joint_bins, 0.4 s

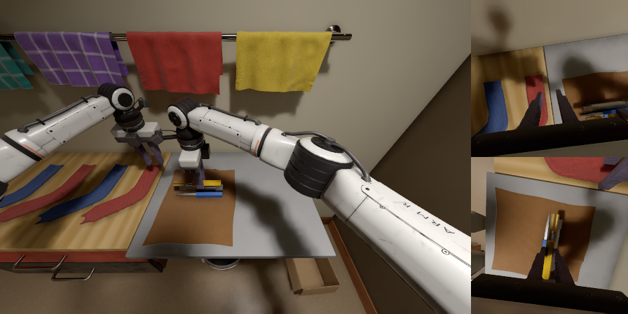R joints 82 -17 -79 46 75 -94 -29, 501 121 827, 1 0 -100, 100 1 1, 21. L joints 77 41 -69 72 75 -93 28, 589 310 842, 10 0 -99, 1 -100 0, 35. Torso joints 281. Base. Head 0 42. Camera 154 0 1257, 74 0 -67, 0 -100 0

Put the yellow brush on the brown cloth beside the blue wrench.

125 126 127 123 127 130 125 32 128 128 128 128 128 128 128 70 128 128 128 128 128 128
